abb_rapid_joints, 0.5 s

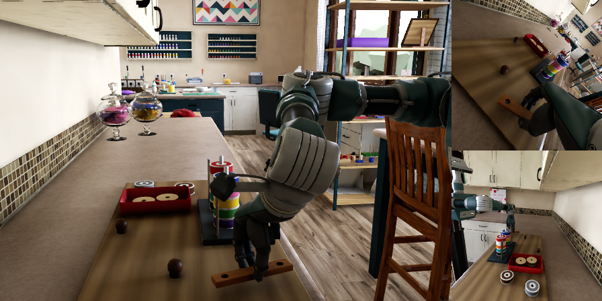R joints 93 -17 -99 79 -104 113 -33, 450 191 53, 0 0 -100, 57 -82 0, 20, tips 15 29 124, 23 64 126, 6 63 125, -9 40 58, -21 39 53. Torso joints 692. Base. Camera 373 745 366, 21 -95 -22, -98 -21 0
MoveAbsJ [93.4,-16.6,-99.1,78.6,-104.0,112.6,-32.6], vmax, fine, tool0;
g_MoveTo 19.6;
Set_thumb [15.0,29.0,124.2];
Set_index [23.3,63.6,125.7];
Set_middle [6.3,63.5,125.5];
Set_ring [-9.5,39.9,58.2];
Set_little [-20.9,39.2,53.0];
Set_torso [691.8];
Set_base [0.0,0.0,0.0];

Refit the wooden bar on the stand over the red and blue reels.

MoveAbsJ [98.0,-12.8,-96.0,84.4,-104.0,112.6,-39.4], vmax, fine, tool0;
g_MoveTo 4.7;
Set_thumb [15.9,41.0,121.0];
Set_index [22.5,57.7,124.2];
Set_middle [6.0,57.6,123.4];
Set_ring [-10.0,42.6,56.1];
Set_little [-21.4,41.0,51.2];
Set_torso [685.1];
